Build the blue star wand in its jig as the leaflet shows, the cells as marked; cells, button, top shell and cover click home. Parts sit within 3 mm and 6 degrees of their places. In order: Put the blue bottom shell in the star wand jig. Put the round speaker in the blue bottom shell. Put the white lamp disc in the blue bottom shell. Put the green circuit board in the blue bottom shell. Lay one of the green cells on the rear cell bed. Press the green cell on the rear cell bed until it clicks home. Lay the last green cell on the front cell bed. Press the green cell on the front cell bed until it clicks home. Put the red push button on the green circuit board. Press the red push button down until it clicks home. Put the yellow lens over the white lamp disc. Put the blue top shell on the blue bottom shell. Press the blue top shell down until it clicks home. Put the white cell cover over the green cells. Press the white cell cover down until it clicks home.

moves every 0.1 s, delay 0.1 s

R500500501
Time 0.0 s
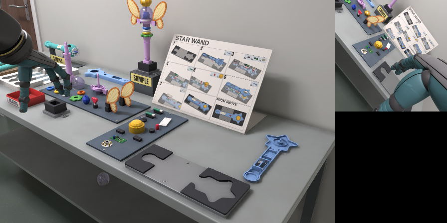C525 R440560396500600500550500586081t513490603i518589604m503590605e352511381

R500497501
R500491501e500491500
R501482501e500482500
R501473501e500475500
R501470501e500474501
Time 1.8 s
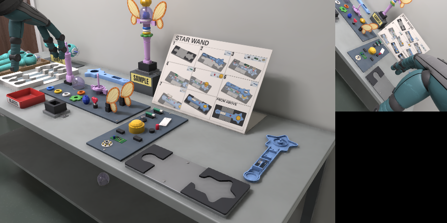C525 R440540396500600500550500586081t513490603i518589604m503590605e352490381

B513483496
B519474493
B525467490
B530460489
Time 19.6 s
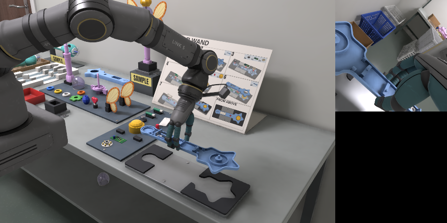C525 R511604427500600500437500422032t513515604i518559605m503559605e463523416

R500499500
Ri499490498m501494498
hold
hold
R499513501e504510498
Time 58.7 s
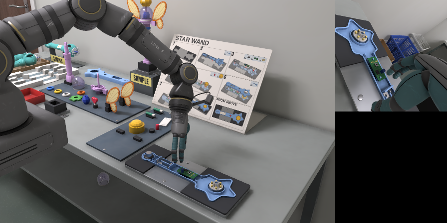C525 R510618441502600498489499401047t513511605i520568605m505573606e446522461

R486497544500456501500t500505500i500495500m500488500
R486498544500456500500t500503500i500495500m500494500
R486497545501455500500t500503500m500494500
R487498544501455501500t500503499i500496499m500498499
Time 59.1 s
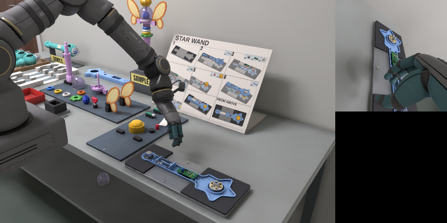C525 R505617458502600499545499410029t513519605i520559606m505561606e434515467

R487497544500456501500t500501500i500499500m500498500
R487498544500456500500t500501500m500499500
R487497544500456500500
R487498544500456500500
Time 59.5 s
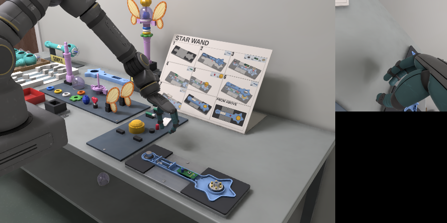C525 R501616474501600500586499449024t513521605i520557605m506558605e425511470

R487498544500456501500
R487498544500456501500
R487497544500456500500
R487497544500456500500
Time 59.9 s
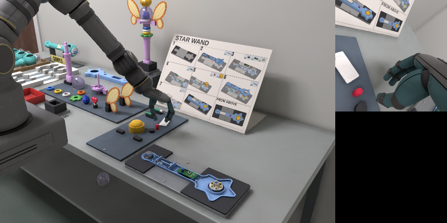C525 R496616488500600500600500495024t513521605i520557606m506558605e421510470

R487498544500456500500e499503502
R487498543500456501500e506504500
R488498541500458501500e509505500
R490498534500465500500e511504499
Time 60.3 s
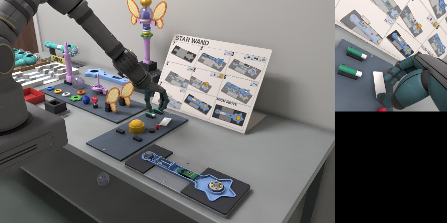C525 R491615507500600500583500555024t513521605i520557606m506558605e421511471

R493498525501474500500e510504499
R496499514501485500500
R499499506
hold
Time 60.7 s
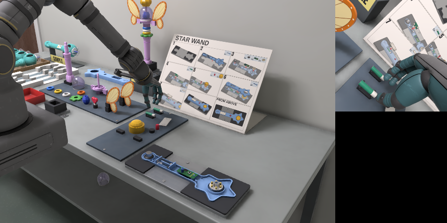C525 R488614515500600500563500578024t513521605i520557606m506558605e423512471

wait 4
R501500499
hold
hold
hold
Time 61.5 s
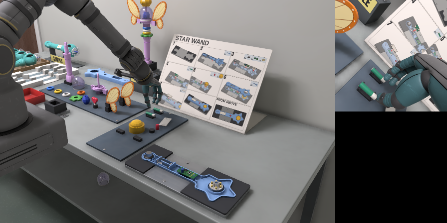C525 R489614515500600500563500578024t513521605i520557606m506558605e424512471

R497508501
R495516503
R494523504
R496523503
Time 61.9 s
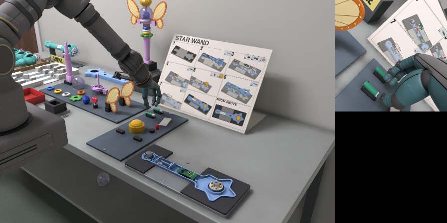C525 R487619516500600500563500578024t513521605i520557606m506558605e423515473

R498520502
R500515501
R501509500
hold
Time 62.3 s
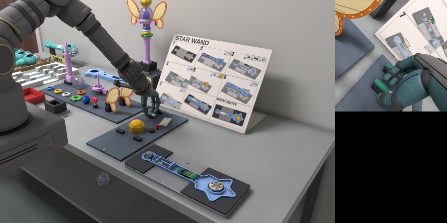C525 R487625517500600500563500578024t513521605i520557606m506558605e424519475

hold
Rt500503500i500496500m500497500
Rt500505500i500494500m500495500
Ri500494500m500495500
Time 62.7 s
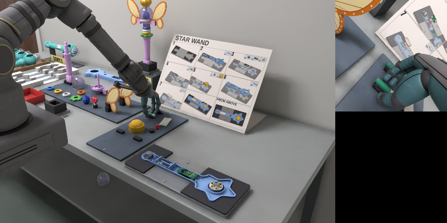C525 R487625517500600500563500578021t513523605i520555606m506556605e424520475

Rt500505500i500494500m500495500
Rt500504500i500494500m500495500
Rt500505500i500494500m500495500
Rt500505500i500499499m500499500
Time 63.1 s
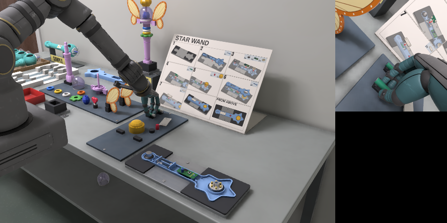C525 R487625517500600500563500578009t513528605i521549606m506550606e424520475

Rt500502499i499496499m500498499
Rt500506498i498494498m499496498
Rt501510496i498491497m499493497
Rt501511496
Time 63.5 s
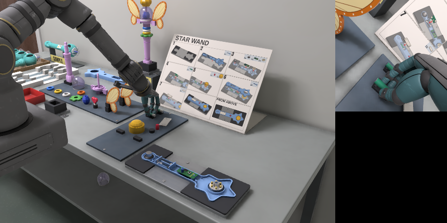C525 R487625517500600500563500578007t513530604i520548606m505550606e424520475

Rm500493497
hold
hold
R501489493
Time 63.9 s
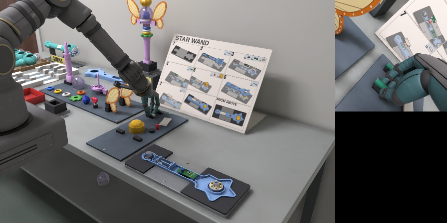C525 R487625517500600500563500578006t513530604i521548606m505548605e424520475

R503480485e497482492
R507479466e498480490
R510487450e502485491
R513494439e508490491
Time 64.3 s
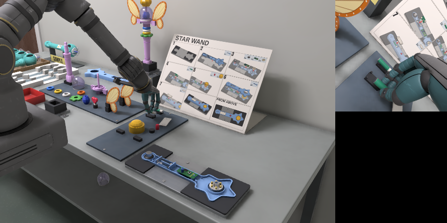C525 R489619506500600500563500578005t513530604i520547606m506548605e423514472

R514497436
R514497436
R514497435
R514497436
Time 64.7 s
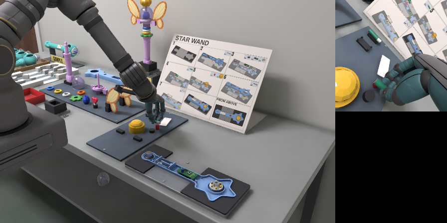C525 R493618486500600500563499578005t513530604i520547606m506548605e427512469

R514497436e522501488
R513497436e523504488
R513497436
R513497436
